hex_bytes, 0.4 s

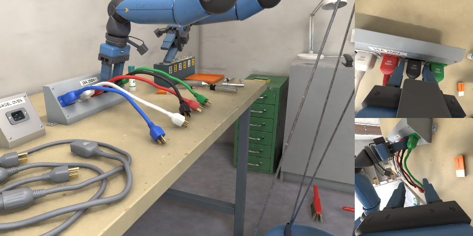R -38 138 1150, -32 52 -79, 12 85 51, 46. L -215 212 1027, -22 97 11, 44 0 90, 48. Camera 291, 0 31 95, 100 1 0

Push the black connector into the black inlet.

7FF7FF8018008008008267F28027078008008007D0
